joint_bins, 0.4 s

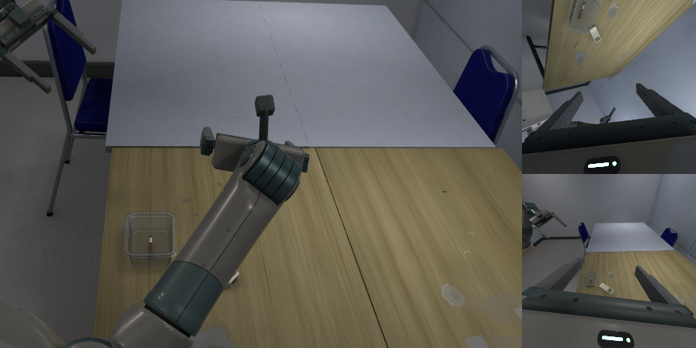R joints 73 27 -43 85 -70 71 -28, 683 6 546, 2 93 -36, 99 -8 -15, 128. L joints -35 48 82 137 113 -79 139, 342 454 471, 75 -49 -45, 66 66 37, 128. Torso joints 774. Camera 532 -1003 1141, 15 83 -54, 99 -12 8

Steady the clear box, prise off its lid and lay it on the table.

113 129 125 145 119 114 127 255 127 125 116 133 115 131 119 255 128
